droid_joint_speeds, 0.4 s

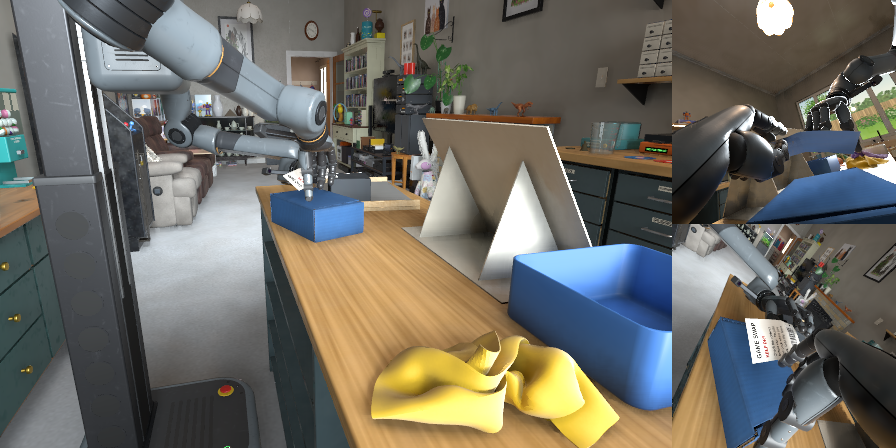R joints 2 78 -41 137 64 -24 -16, 386 -132 927, 11 22 -97, 42 88 25, 68, tips 16 -17 120, 27 88 128, 6 47 122, -14 66 121. L joints -3 27 -21 96 134 -55 -88, 423 7 916, 7 -91 -40, -38 35 -86, 21, tips 25 -66 109, 29 -102 125, 6 -104 125, -13 -40 66. Torso joints 747. Base. Camera 194 -1040 1096, 25 93 -27, 97 -26 -1

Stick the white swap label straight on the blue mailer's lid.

[0.00, 0.00, 0.00, 0.00, 0.00, 0.00, 0.00, 0.25, 0.001, -0.028, -0.006, 0.004, 0.036, -0.007, 0.000, 0.021, 0.012, 0.004, -0.021, 0.001, 0.00, 0.00, 0.00, 0.00, 0.00, 0.00, 0.00, 0.79, 0.000, 0.000, 0.000, 0.000, 0.000, 0.000, 0.000, 0.000, 0.000, 0.000, 0.000, 0.000, 0.000, 0.000, 0.000, 0.000]
